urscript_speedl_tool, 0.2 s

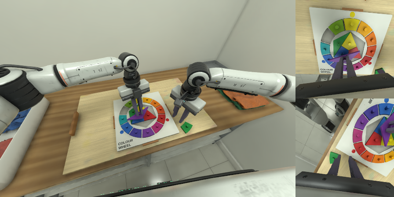R 155 439 264, 0 100 1, -62 -1 78, 32. L -45 431 291, 10 98 -18, 88 0 47, 12. Base. Camera 519, 0 74 67, 100 0 0

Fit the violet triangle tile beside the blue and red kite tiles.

speedl(in_tool([-0.059, -0.106, 0.010, 0.04, -0.01, 0.76]), a=5) # right
rq_move(191) # right
speedl(in_tool([-0.108, 0.043, 0.062, 0.24, 0.00, 1.12]), a=5) # left
rq_move(255) # left
set_base([0.000, 0.000, 0.00])
